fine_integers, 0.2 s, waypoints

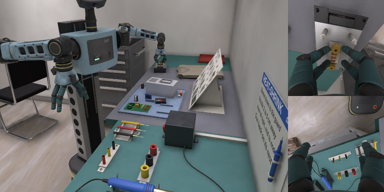R 378 -424 219, 0 0 -100, 0 100 0, 112, tips 19 -66 131, 19 66 131, -19 66 131, -19 -66 131. L 85 680 70, -15 17 -97, -76 -64 0, 26, tips 19 21 132, 19 -21 131, -19 -21 131, -19 20 131. Base. Camera 1098 -873 602, -55 72 -42, 80 60 -2
37835,-42406,21948,0,-31402,-14,11170,1858,-6586,13115,1857,6570,13121,-1857,6570,13121,-1857,-6570,13121,8549,68009,6997,-27487,12784,3142,2580,1917,2117,13156,1857,-2083,13089,-1857,-2085,13109,-1857,2049,13083,0,0,0

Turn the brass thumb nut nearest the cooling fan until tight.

37855,-42395,21941,0,-31389,-24,11170,1858,-6583,13116,1857,6567,13122,-1857,6567,13122,-1857,-6567,13122,8561,68006,6989,-27485,12794,3135,1568,1817,1517,13056,1857,-1583,13089,-1857,-1585,13109,-1857,1649,13083,-1,1,-1
